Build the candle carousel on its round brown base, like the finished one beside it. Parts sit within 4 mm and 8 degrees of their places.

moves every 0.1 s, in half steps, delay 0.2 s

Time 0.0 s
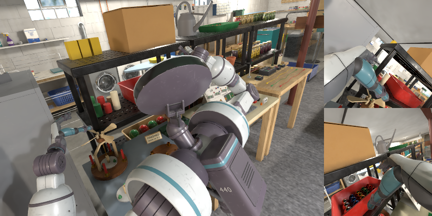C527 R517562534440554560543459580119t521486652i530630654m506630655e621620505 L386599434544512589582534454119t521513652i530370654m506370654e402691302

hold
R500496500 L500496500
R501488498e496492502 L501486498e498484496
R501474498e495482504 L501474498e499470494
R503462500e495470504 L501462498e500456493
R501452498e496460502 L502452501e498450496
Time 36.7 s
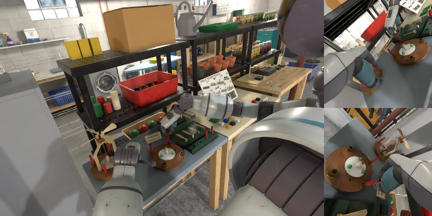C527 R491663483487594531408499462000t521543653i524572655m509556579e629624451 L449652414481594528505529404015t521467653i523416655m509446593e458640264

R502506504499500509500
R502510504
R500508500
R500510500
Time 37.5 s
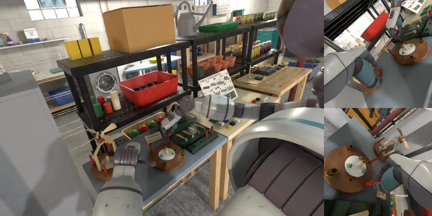C527 R491666483483594531408496462000t521543653i524572655m509556579e630626450 L449652413481594528505529404015t521467653i523416655m509446593e458640264

hold
R500510500
R500518500
R500524500
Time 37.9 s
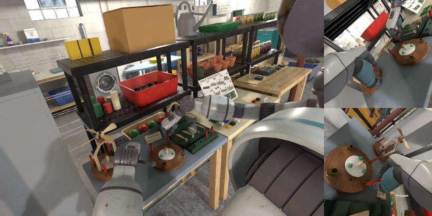C527 R491667483483594531408496462000t521543653i524572655m509556579e631626450 L449652413481594528505529404015t521467653i523416655m509446593e458640264

R500522500t502508498i501491498
R499518502t501503499i500497499
Rt500499500i500500499
R499506502i500501500
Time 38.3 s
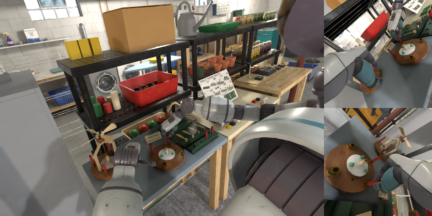C527 R491670483483594531408496462001t521543653i524572655m509556579e630628449 L449652413481594528505529404015t521467653i523416655m509446593e458640264

Rt500499500i500501500
Ri500501500
R500500500t500497500i500503500
Rt500493500i499508500m500499503
Rt501493500m500498505
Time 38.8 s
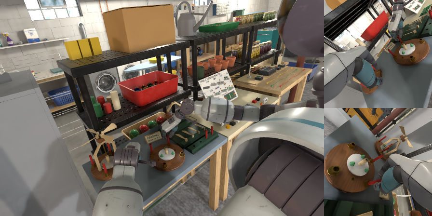C527 R491671483483594531408496462004t521541653i524574655m509556579e630628449 L449652413481594528505529404015t521467653i523416655m509446593e458640264

Rt501496500m500499509
Rm500500508
R500496500
R500480500
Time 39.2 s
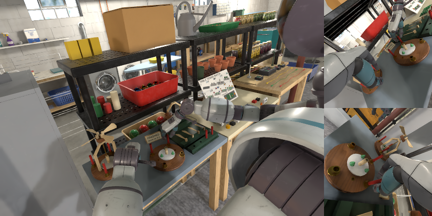C527 R491671483483594531408496462013t521535653i523582655m509554586e630628449 L449652414481594528505529404015t521467653i523416655m509446593e458640264

R502462501i500499500m499500503
R504446501
R512442501498502499500
R537448504498508499500m500500502
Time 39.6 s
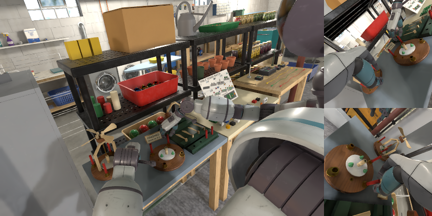C527 R491666483483594531408496462013t521535653i523582655m509554591e631626451 L449652414481594528505529404015t521467653i523416655m509446593e458640264

R565458509500512500500
R594470513501514498500
R610478515500516497500
R617490515500518497500e608484493
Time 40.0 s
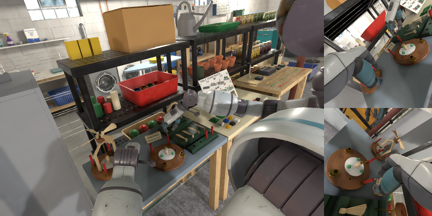C527 R500656484485594532406496467013t521535653i523581655m508554593e642623452 L449652413481594528505529404015t521467653i523416655m509446593e458640264

R617498515500518497500e609482489
R614504515500516497500e608482483
R614512515500516497500e604484478
R614518515500516497500e603482473
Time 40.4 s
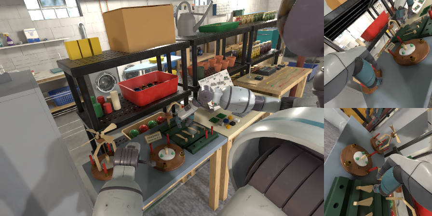C527 R524654488491594534402498479013t521535653i523581655m508554593e664620450 L449652414481594528505529405015t521467653i523416655m509446593e458640264

R612524516500516497500e598480469
R597536513500516497500e584484469
R576546510500514497500
R544558507
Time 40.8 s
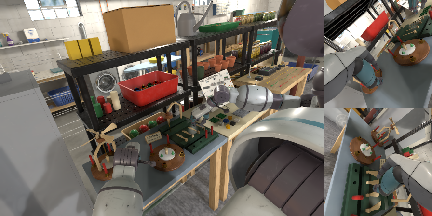C527 R547658491496594534400499490013t521535653i523581655m508554593e684616444 L449652414481594528505529405015t521467653i523416655m509446593e458640264

R518562503
R503556500
R500542500
R500522500
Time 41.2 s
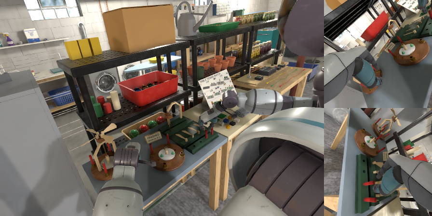C527 R556669492498594534400500495013t521535653i523581655m508554593e689618440 L449652413481594528505529404015t521467653i523416655m509446593e458640264

hold
hold
hold
R500504500t500501500i500497500
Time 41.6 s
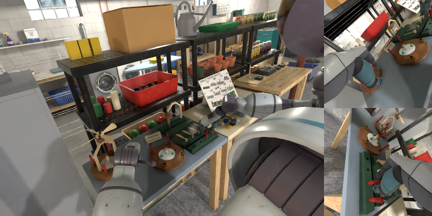C527 R556673492498594534400500495013t521535653i523581655m508554593e689619440 L449652413481594528505529404015t521467653i523416655m509446593e458640264

R500506500t500505500i501494500
Ri501494500
Rt500504500i501493500
Rt500504500i501494500
Rt500504500i501494500
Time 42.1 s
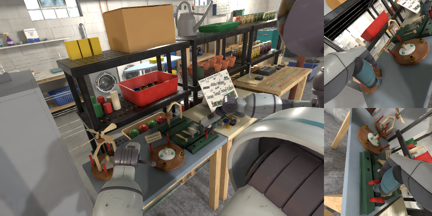C527 R556674492498594534400500495006t521539653i524576655m508554593e688619439 L449652414481594528505529404015t521467653i523416655m509446593e458640264

Rt500504500i500495500
Rt500503499i500495498m500500499
R500502500t501507497i501491496m500500496
R500500500t501511496i502488495
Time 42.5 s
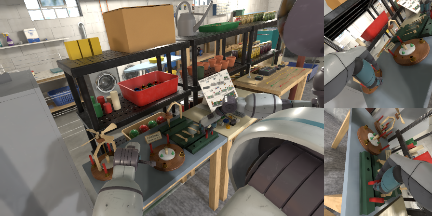C527 R556674492498594534400500495002t521541654i524571656m508554593e688619439 L449652413481594528505529404015t521467653i523416655m509446593e458640264

R500488500m500500496
R500474500t501511497m500500496
R500464500m500500496
R498460496m500500496
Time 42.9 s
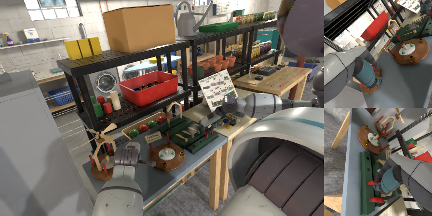C527 R556673492498594535400500495001t521541653i524570655m508554589e689619440 L449652414481594528505529404015t521467653i523416655m509446593e458640264

R483458486498496499500
R464456472500490500500t502511497m500500496
R441460455500484500500
R423466443500482500500m500500496
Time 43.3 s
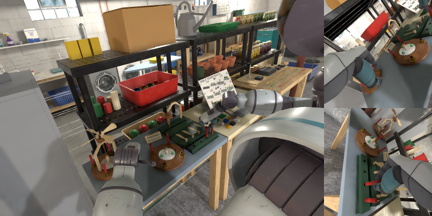C527 R554664490498594534400500493001t521541653i524570655m508554584e687617442 L449652413481594528505529404015t521467653i523416655m509446593e458640264

R413472436498480499500
R411478432498480499500m500501497
R411482432500480500500e423516521
R410486431500480500500e423514519
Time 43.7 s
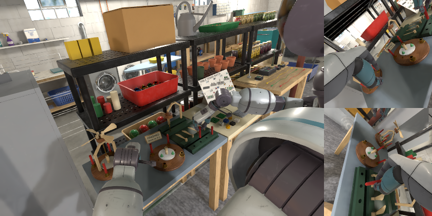C527 R538658478493594534402500480001t521541653i524570655m509555580e673620446 L449652413481594528505529404015t521467653i523416655m509446593e458640264

R411488432499480502500
R410490431499480502500
R410496431499480502500
R408496432500480500500
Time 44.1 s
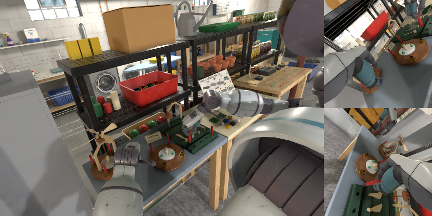C527 R520655464489594532406500467001t521541653i524570655m509556579e657624449 L449652414481594528505529404015t521467653i523416655m509446593e458640264

R411502432500482500500
R411506432500482500500
R413512433499480502500
R418516436500480503500
